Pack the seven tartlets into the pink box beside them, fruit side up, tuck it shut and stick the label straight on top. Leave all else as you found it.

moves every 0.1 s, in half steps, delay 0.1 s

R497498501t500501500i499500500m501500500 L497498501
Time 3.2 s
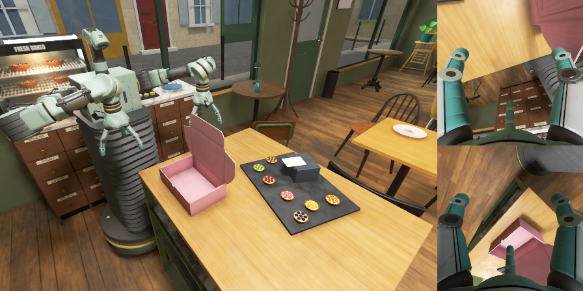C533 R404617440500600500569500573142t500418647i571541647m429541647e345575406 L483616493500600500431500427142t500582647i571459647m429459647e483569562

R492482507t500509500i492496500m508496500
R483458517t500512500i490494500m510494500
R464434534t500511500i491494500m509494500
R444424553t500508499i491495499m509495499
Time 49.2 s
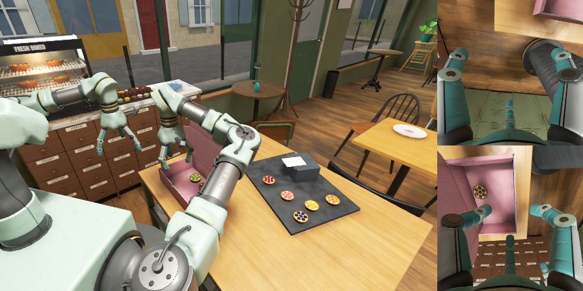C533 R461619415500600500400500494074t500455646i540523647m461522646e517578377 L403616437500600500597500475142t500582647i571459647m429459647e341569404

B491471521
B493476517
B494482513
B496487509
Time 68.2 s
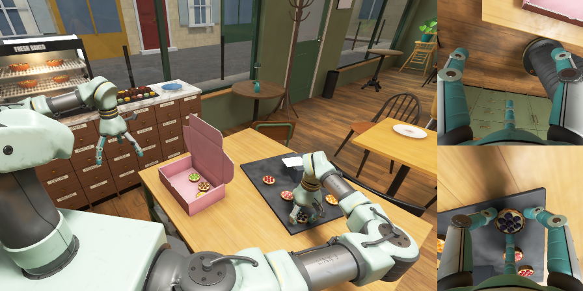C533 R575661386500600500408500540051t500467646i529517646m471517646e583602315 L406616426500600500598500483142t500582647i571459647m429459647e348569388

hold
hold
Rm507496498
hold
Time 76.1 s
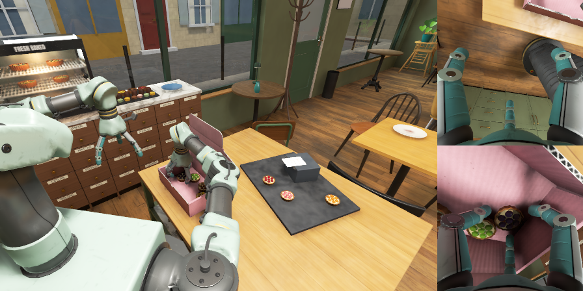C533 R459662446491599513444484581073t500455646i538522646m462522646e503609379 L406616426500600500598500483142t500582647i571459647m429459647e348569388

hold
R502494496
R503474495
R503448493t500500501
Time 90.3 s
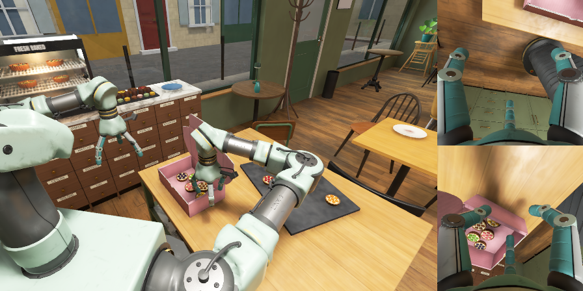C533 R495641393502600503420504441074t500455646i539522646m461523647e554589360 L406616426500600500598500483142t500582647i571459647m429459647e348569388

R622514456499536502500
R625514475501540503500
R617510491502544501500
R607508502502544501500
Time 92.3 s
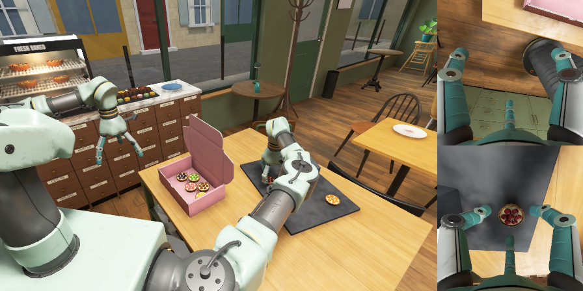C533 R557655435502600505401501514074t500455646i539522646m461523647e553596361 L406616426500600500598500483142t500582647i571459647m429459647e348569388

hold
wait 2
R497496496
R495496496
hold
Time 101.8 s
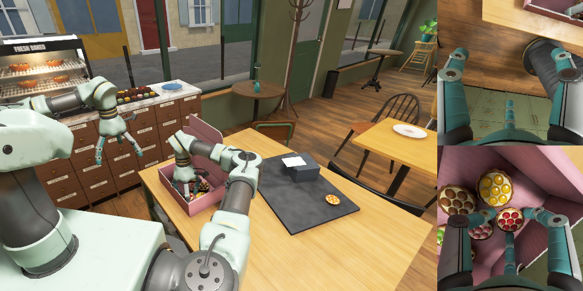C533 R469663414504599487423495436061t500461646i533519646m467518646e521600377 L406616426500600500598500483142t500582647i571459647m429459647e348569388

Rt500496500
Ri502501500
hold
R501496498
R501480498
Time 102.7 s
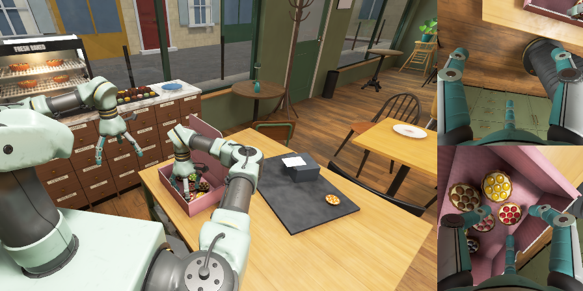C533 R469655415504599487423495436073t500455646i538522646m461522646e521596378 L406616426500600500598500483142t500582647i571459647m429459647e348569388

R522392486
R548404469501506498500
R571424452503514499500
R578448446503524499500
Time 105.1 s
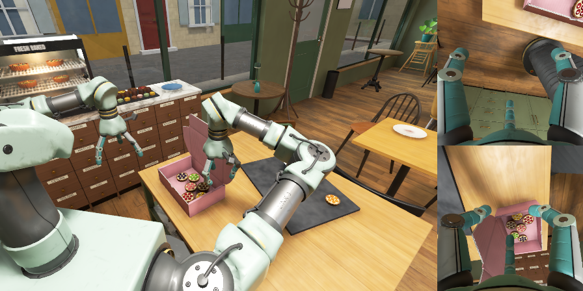C533 R500619395500600500401500512073t500455646i538522646m461522646e556579357 L406616426500600500598500483142t500582647i571459647m429459647e348569388

B500500502
B500502513
B499504532
B499507549
B499508559
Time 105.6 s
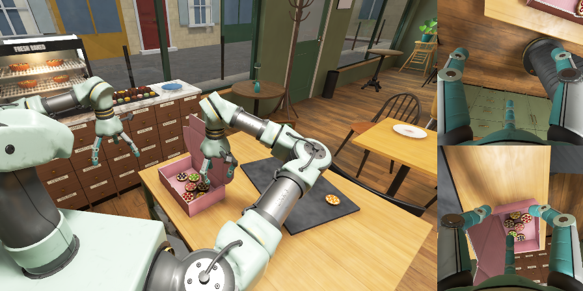C533 R496619397499600500400499508073t500455646i538522646m461522646e553579362 L401616424500600500599500487142t500582647i571459647m429459647e343569384

B499509560
B499508554
B499506541
B499502522
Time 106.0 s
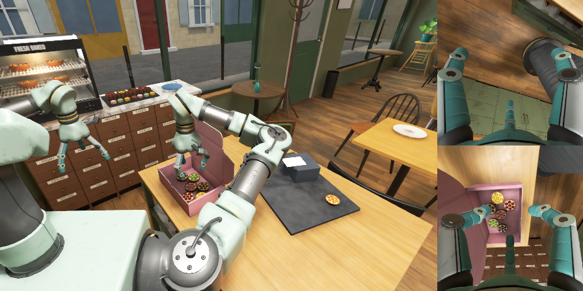C533 R470618405500600500401500490073t500455646i538522646m461522646e532579382 L371616415500600500600500505142t500582647i571459647m429459647e323569363

hold
hold
hold
R498498499
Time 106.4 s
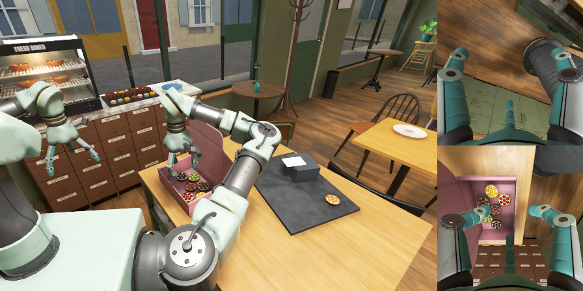C533 R468619406500600500401500488073t500455646i538522646m461522646e532579383 L369616413500600500600500507142t500582647i571459647m429459647e322569362

hold
hold
hold
hold
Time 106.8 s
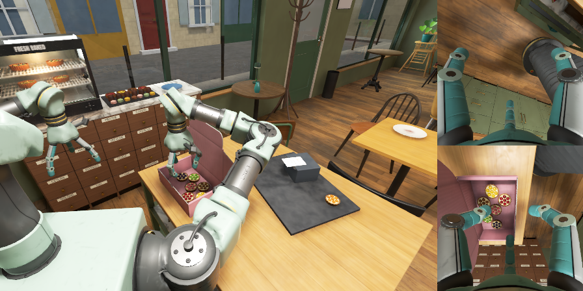C533 R468619406500600500401500487073t500455646i538522646m461522646e531579383 L369616413500600500600500507142t500582647i571459647m429459647e322569362

hold
Re502484496
Re504464491
Re503452488
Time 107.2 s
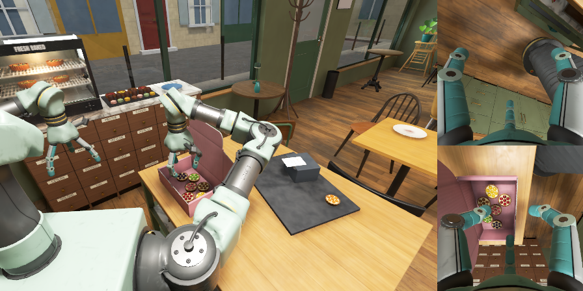C533 R468619406500600500401500488073t500455646i538522646m461522646e532576382 L369616413500600500600500507142t500582647i571459647m429459647e322569362

Re502444486
Re501440483
Re498436481
Re494434480
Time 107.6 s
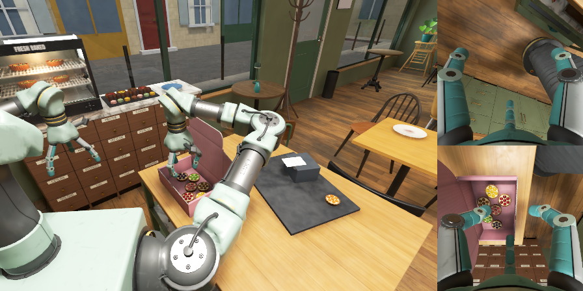C533 R468619406500600500401500487073t500455646i538522646m461522646e533568380 L369616413500600500600500507142t500582647i571459647m429459647e322569362

Re488432479
Re483432479
Re480434477
Re475434477
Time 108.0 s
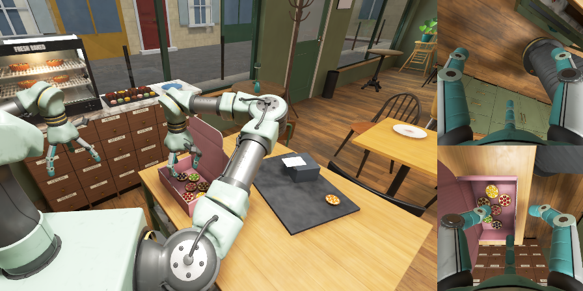C533 R468619406500600500401500488073t500455646i538522646m461522646e531553375 L369616413500600500600500507142t500582647i571459647m429459647e322569362

Re469434477
Re465434477
Re470452484
hold
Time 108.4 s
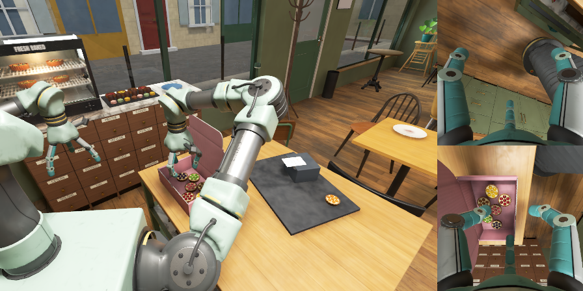C533 R468619406500600500401500488073t500455646i538522646m461522646e526541370 L369616413500600500600500507142t500582647i571459647m429459647e322569362

hold
hold
R525492490
R551490480
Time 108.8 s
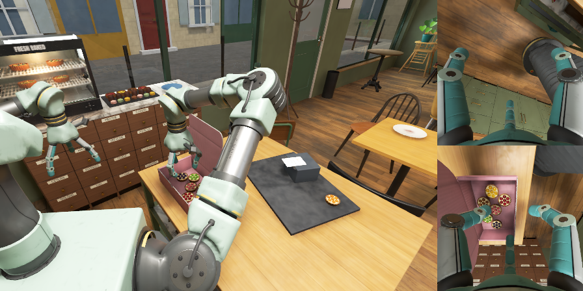C533 R468619406500600500401500488073t500455646i538522646m461522646e525540369 L369616413500600500600500507142t500582647i571459647m429459647e322569362

R584502467500498500500e581524465
R606520457500496500500e602550462
R617532453501494498500e614568454
R620536451501494498500e611576446
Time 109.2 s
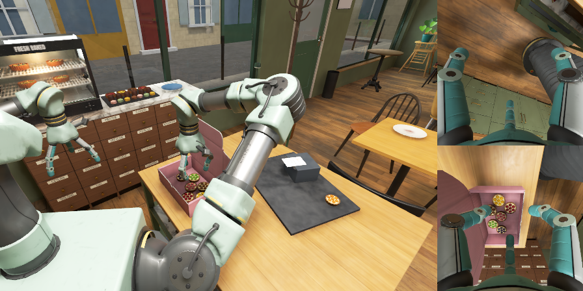C533 R483620400500600500401500486073t500455646i538522646m461522646e544547361 L369616413500600500600500507142t500582647i571459647m429459647e322569362

R618536447502494496500e607580437
R618532447502492496500e598580427
R619526450502492496500e588582420
R621524455502490496500e581584412
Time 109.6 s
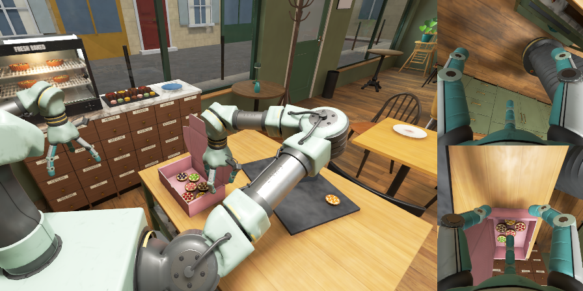C533 R503626393501600501402501482073t500455646i538522646m461522646e559558351 L369616413500600500600500507142t500582647i571459647m429459647e322569362

R625522470502490496500e565584418
R628522487503490495500e551578425
R628524505501492494500e535564439
R627524516501490494500e526554450
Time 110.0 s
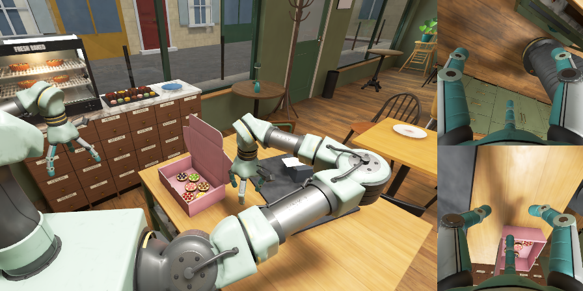C533 R528632387502600503403503475073t500455646i538522646m461522646e575577331 L369616413500600500600500507142t500582647i571459647m429459647e322569362

R625528526502490496500e517546464
R626530528502490496500
R623532529502492496500
R623530529503492495500
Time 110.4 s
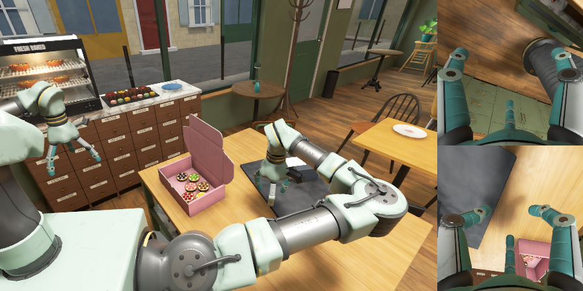C533 R549637391503600503405504470073t500455646i538522646m461522646e577584325 L369616413500600500600500507142t500582647i571459647m429459647e322569362

R625526530503492495500
R626522528503492495500
R626518528502494496500
R626514528502494496500
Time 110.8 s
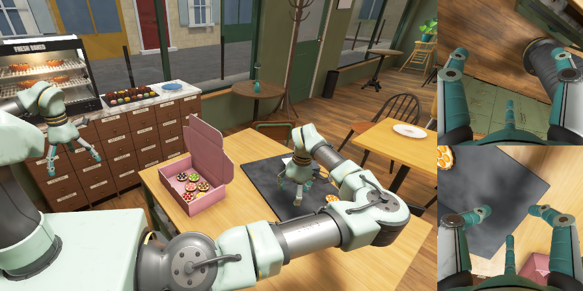C533 R572642397505600504406506466073t500455646i538522646m461522646e578586324 L369616413500600500600500507142t500582647i571459647m429459647e322569362

R627510531
R625510530504496497500
R616516530
R604526527
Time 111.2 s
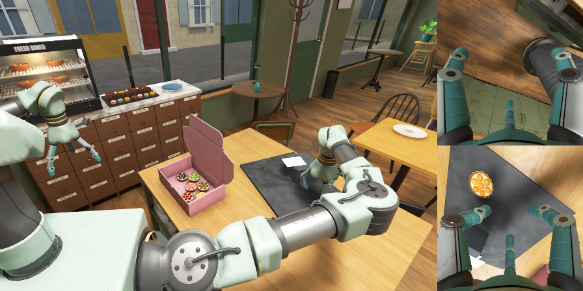C533 R599646403505600505408507463073t500455646i538522646m461522646e575584333 L369616413500600500600500507142t500582647i571459647m429459647e322569362

R577536521
R549544514
R523534507
R508516502
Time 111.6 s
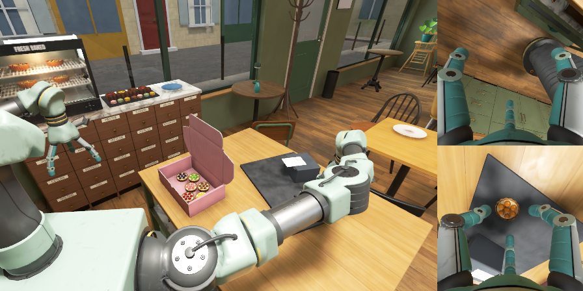C533 R612653406506600505408507462073t500455646i538522646m461522646e571586343 L369616413500600500600500507142t500582647i571459647m429459647e322569362

hold
hold
hold
hold
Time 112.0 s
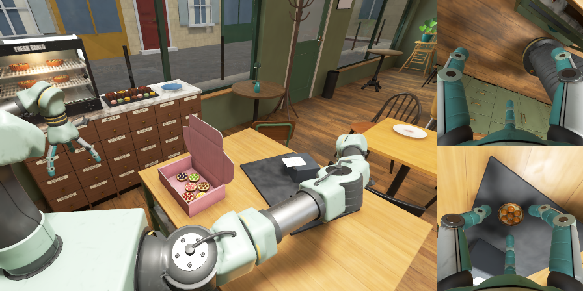C533 R613655407506600506408508462073t500455646i538522646m461522646e570587345 L369616413500600500600500507142t500582647i571459647m429459647e322569362

R495496497
R492496498
hold
hold
hold
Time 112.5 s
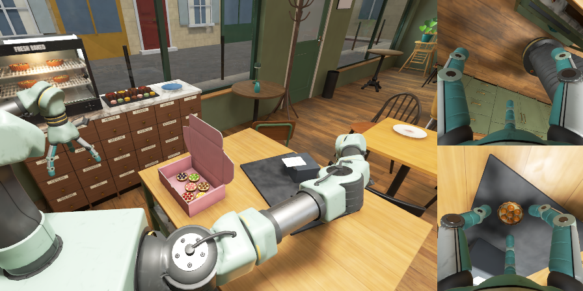C533 R613655407506600506408508462073t500455646i538522646m461522646e570587344 L369616413500600500600500507142t500582647i571459647m429459647e322569362

R497506496t500502500i498499500m502499500
R499516497i497498500m503498500
R499526497t500506500i493496499m508496499
R498528499t500501500i499499500m502499500
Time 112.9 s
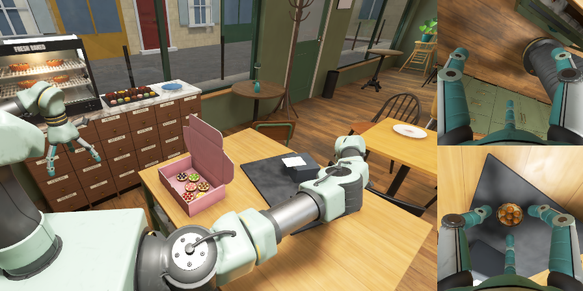C533 R613657407506600506408508462069t500457646i536521646m463521646e570588344 L369616413500600500600500507142t500582647i571459647m429459647e322569362

R497518496t500505499i494497499m506497499
R496506498t500499501i502501501m498501501
Rt500499501
Rt500498501i504502501
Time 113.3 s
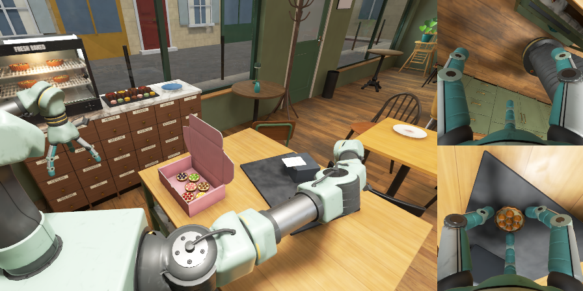C533 R613661407506600506408508462062t500460646i533519646m467519646e570590345 L369616413500600500600500507142t500582647i571459647m429459647e322569362

R497498496i504503501
Rt500505500i498499501m504498500
Rt500513500i491496501m511494500
Rt500507500i496499501m505497500
Rt500504499i493496499m506496499
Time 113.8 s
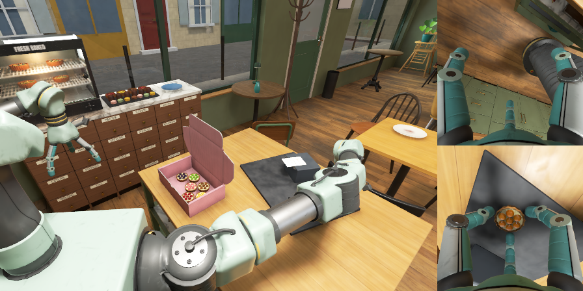C533 R613661407506600506408508462058t500463647i533518647m468519647e570590346 L369616413500600500600500507142t500582647i571459647m429459647e322569362

Rt500505498i490494497m508495497
Rt500506498
hold
Ri492496498
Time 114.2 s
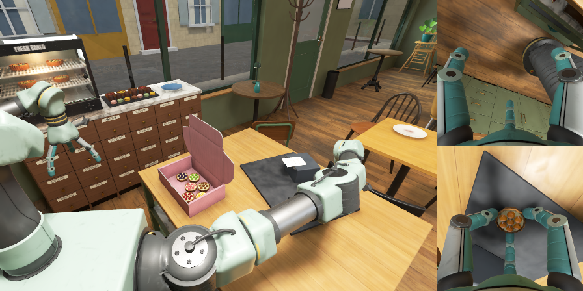C533 R613661407506600506408508462048t500468646i529516646m473515646e570590346 L369616413500600500600500507142t500582647i571459647m429459647e322569362

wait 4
R496492498
R491470496
R481446493
R455440488
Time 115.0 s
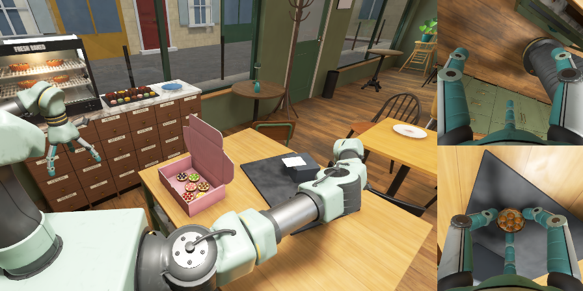C533 R612659407506600506408508462047t500468646i528516646m473515646e570589345 L370616413500600500600500507142t500582647i571459647m429459647e322569362

R427450481
R403466476
R388480476499498502500
R377490475
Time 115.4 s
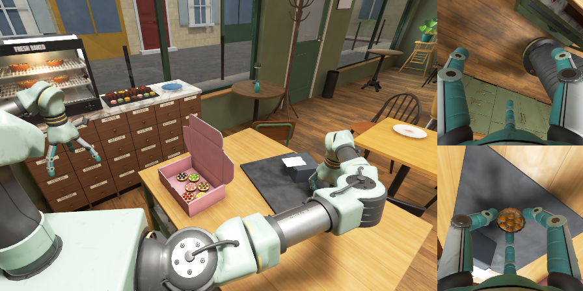C533 R596650404507600506408509462047t500468646i527516646m473515646e576586331 L369616413500600500600500507142t500582647i571459647m429459647e322569362

R372496475500494504500
R371496475500494504500
R371494473502492505500
R371490473499494506500i494495499m505498499
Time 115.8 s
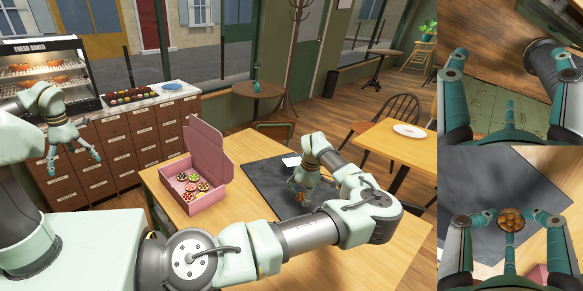C533 R576650400505600507409507460046t500468646i527516646m473515646e577588326 L369616413500600500600500507142t500582647i571459647m429459647e322569362

R371486473501492507500e496492503
R372480475499492506500e495484515
R374476476502492505500e494484522
R374474476500492504500e489478532
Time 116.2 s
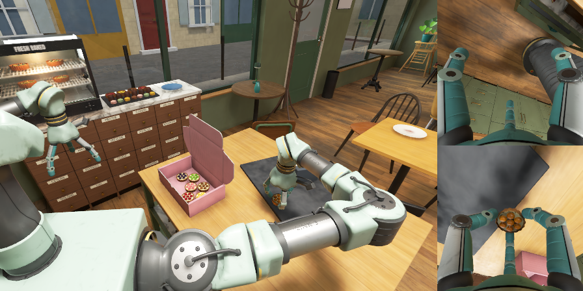C533 R553648395502600507411505455046t500468646i528515647m474515646e578587325 L369616413500600500600500507142t500582647i571459647m429459647e322569362

R374474476499492506500
R374474476499492506500
R374476476501494507500
R372478480502494505500
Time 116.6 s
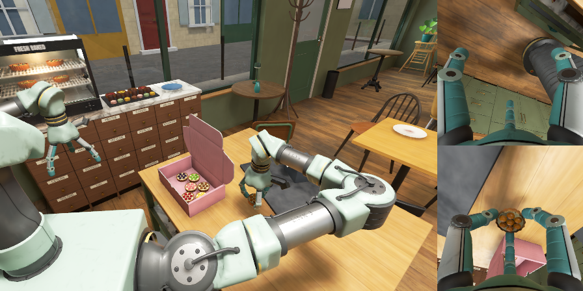C533 R527643391498600508413502451046t500468646i528515647m474515646e575582333 L369616413500600500600500507142t500582647i571459647m429459647e322569362

R373480484502494505500
R373482493499492506500
R374488505501490507500
R377492526501490507500e432470603
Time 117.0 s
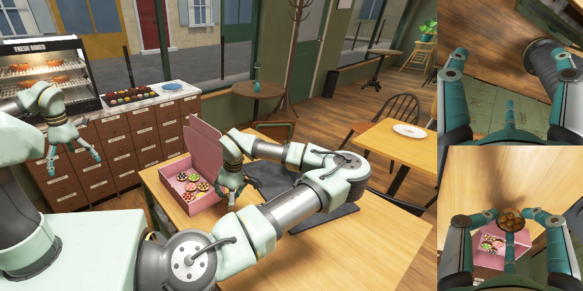C533 R507641389495600508415500448046t500468646i528515647m474515646e570578344 L369616413500600500600500507142t500582647i571459647m429459647e322569362

R388496549501490507500e426476600
R398492571501490507500e423480594
R407488585501490507500e420490586
R412480589502492505500e417488578
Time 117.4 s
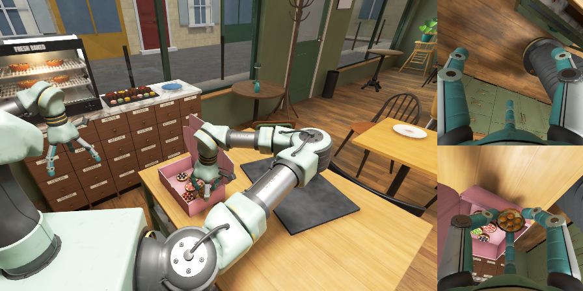C533 R484640401490599508419497442046t500468646i528515647m474515646e553572366 L369616413500600500600500507142t500582647i571459647m429459647e322569362

R415476591502494505500e413488572
R415476591
R415478591
R421488584
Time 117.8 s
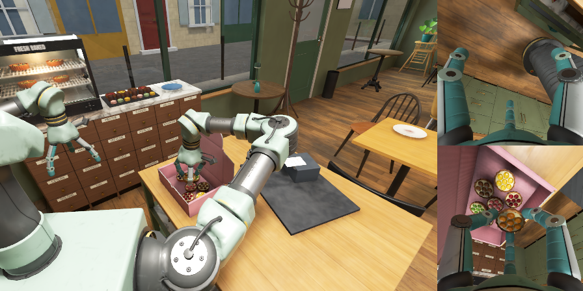C533 R469636418488599508421495439046t500468646i528515647m474515646e536570378 L369616413500600500600500507142t500582647i571459647m429459647e322569362

R430504573
R451514552i494495498m504497499
R473510529
hold
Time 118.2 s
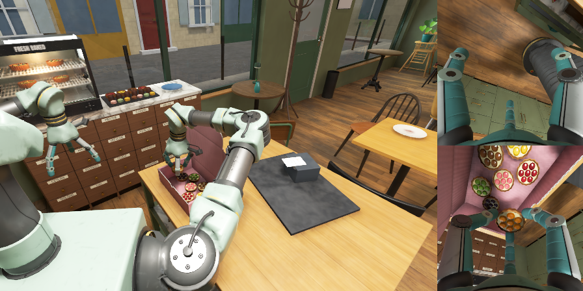C533 R458638429488599508421495439046t500468646i528515647m474515646e525571385 L369616413500600500600500507142t500582647i571459647m429459647e322569362

hold
hold
hold
R501498498
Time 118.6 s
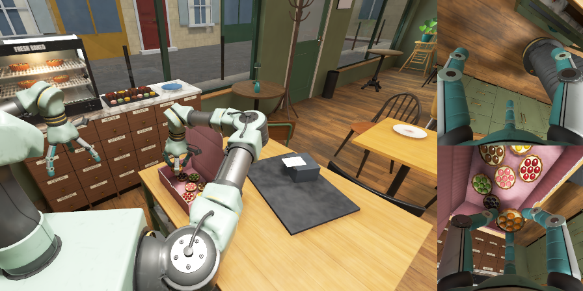C533 R458638430488599508421495439046t500468646i528515647m473514646e523572385 L369616413500600500600500507142t500582647i571459647m429459647e322569362

hold
hold
hold
R504498495
R506498496
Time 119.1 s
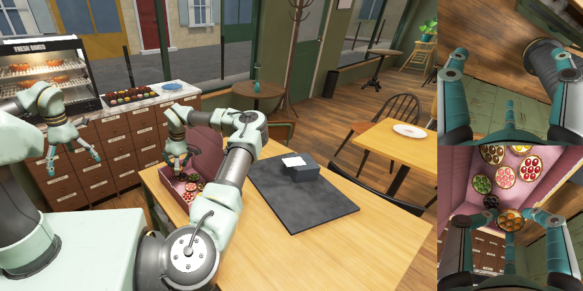C533 R458638430488599508421495439046t500468646i528515647m473514646e523572385 L369616413500600500600500507142t500582647i571459647m429459647e322569362

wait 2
R501498498
hold
R499500497
R497520496
